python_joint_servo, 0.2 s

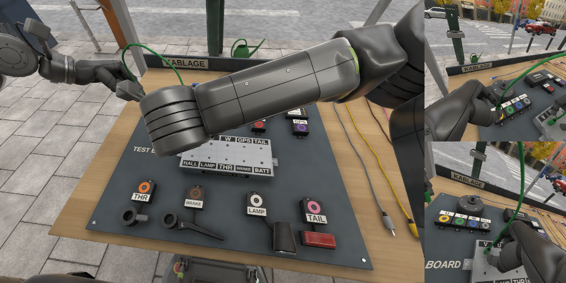R joints 116 1 -93 115 70 -100 139, 395 90 81, 9 20 -98, 93 -38 1, 10, tips 15 29 125, 15 65 126, 7 44 71, -10 41 64, -22 39 58. L joints 89 80 -70 109 114 -51 28, 481 265 128, -11 -65 -75, -99 16 1, 0, tips 14 -36 125, 16 -59 126, 7 -44 66, -10 -42 59, -22 -41 53. Torso joints 187. Base. Camera 149 14 418, 56 9 -82, 12 -99 -2
right.servo_j([2.017, 0.023, -1.619, 2.011, 1.215, -1.749, 2.418])
right.gripper.move(0.010)
right.move_thumb(0.015, 0.029, 0.125)
right.move_index(0.015, 0.065, 0.126)
right.move_middle(0.007, 0.044, 0.071)
right.move_ring(-0.010, 0.041, 0.064)
right.move_little(-0.022, 0.039, 0.058)
left.servo_j([1.556, 1.402, -1.221, 1.909, 1.988, -0.897, 0.494])
left.gripper.move(0.000)
left.move_thumb(0.014, -0.036, 0.125)
left.move_index(0.016, -0.059, 0.126)
left.move_middle(0.007, -0.044, 0.066)
left.move_ring(-0.010, -0.042, 0.059)
left.move_little(-0.022, -0.041, 0.053)
torso.move(0.187)
base.move(0.000, 0.000, 0.000)

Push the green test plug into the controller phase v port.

right.servo_j([2.079, 0.102, -1.574, 2.079, 1.275, -1.745, 2.402])
right.move_middle(0.007, 0.044, 0.073)
right.move_ring(-0.010, 0.041, 0.065)
right.move_little(-0.021, 0.039, 0.059)
left.servo_j([1.585, 1.349, -1.250, 2.026, 1.736, -0.837, 0.814])
left.move_thumb(0.016, -0.046, 0.122)
left.move_index(0.017, -0.049, 0.124)
left.move_middle(0.007, -0.044, 0.065)
left.move_ring(-0.010, -0.042, 0.058)
left.move_little(-0.021, -0.041, 0.052)
